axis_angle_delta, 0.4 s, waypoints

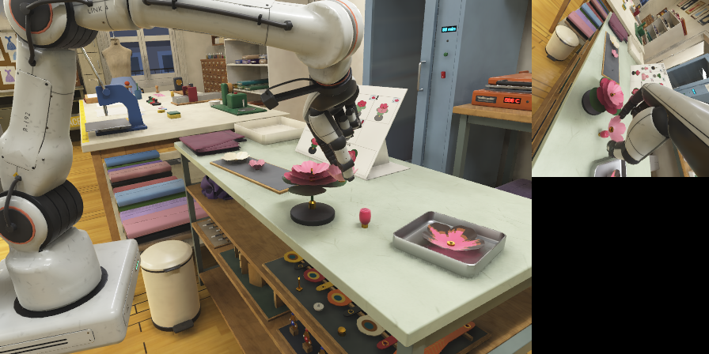R 648 -47 169, 34 -3 -94, 9 100 0, 37, tips 21 26 176, 21 106 178, 9 63 90, -14 60 80, -31 59 72. Base. Camera 364 -680 398, 19 92 -34, 97 -22 -6

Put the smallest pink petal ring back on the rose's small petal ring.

position: -2.0 10.7 3.1; rotation: 0.07 0.07 1.00 13.1; gripper: 2.2; thumb: 0.1 1.4 -0.2; index: 0.1 -1.3 -0.2; middle: 0.0 0.0 0.0; ring: 0.0 0.0 0.0; little: 0.1 0.0 0.0
base: 0.0 0.0 0.0
